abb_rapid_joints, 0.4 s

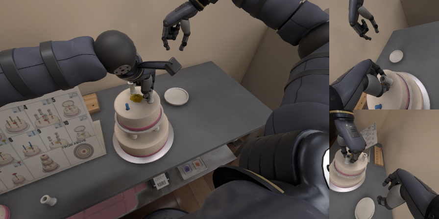R joints 116 72 -97 89 118 -76 -32, 520 -371 329, 0 0 -100, 63 77 0, 19, tips 15 23 124, 15 70 125, 6 44 74, -10 40 66, -22 39 60. L joints 102 -2 -88 96 71 -68 57, 431 -205 255, 1 -1 -100, -68 73 -1, 7, tips 15 -32 124, 15 -65 125, 7 -45 63, -10 -42 56, -22 -41 51. Torso joints 605. Base. Head -35 49. Camera 114 -45 584, 54 -38 -75, -57 -82 0
T_ROB_R: MoveAbsJ [116.1,72.2,-97.1,89.4,117.5,-76.2,-31.9], vmax, fine, tool0;
T_ROB_R: g_MoveTo 18.8;
T_ROB_R: Set_thumb [15.1,23.1,124.2];
T_ROB_R: Set_index [14.9,70.0,125.5];
T_ROB_R: Set_middle [6.3,43.7,74.0];
T_ROB_R: Set_ring [-10.0,40.1,66.2];
T_ROB_R: Set_little [-21.7,38.7,59.7];
T_ROB_L: MoveAbsJ [101.9,-2.1,-88.2,95.6,71.1,-67.6,57.2], vmax, fine, tool0;
T_ROB_L: g_MoveTo 7.3;
T_ROB_L: Set_thumb [15.3,-32.4,124.2];
T_ROB_L: Set_index [15.4,-64.6,125.0];
T_ROB_L: Set_middle [6.5,-44.7,63.0];
T_ROB_L: Set_ring [-10.2,-42.4,56.3];
T_ROB_L: Set_little [-21.7,-41.5,51.0];
Set_torso [605.4];
Set_base [0.0,0.0,0.0];
Set_head [-34.9,48.9];

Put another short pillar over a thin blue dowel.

T_ROB_R: g_MoveTo 18.9;
T_ROB_R: Set_thumb [14.9,23.2,124.2];
T_ROB_R: Set_index [14.7,69.8,125.5];
T_ROB_R: Set_middle [6.2,43.8,74.3];
T_ROB_R: Set_ring [-10.1,40.2,65.6];
T_ROB_R: Set_little [-21.4,38.6,59.8];
T_ROB_L: MoveAbsJ [102.2,-2.2,-87.9,95.3,71.5,-67.9,56.9], vmax, fine, tool0;
T_ROB_L: g_MoveTo 14.2;
T_ROB_L: Set_thumb [15.2,-27.0,124.2];
T_ROB_L: Set_index [15.3,-70.1,125.2];
T_ROB_L: Set_middle [6.5,-44.2,63.2];
T_ROB_L: Set_ring [-10.3,-41.0,56.3];
T_ROB_L: Set_little [-21.1,-40.9,51.0];
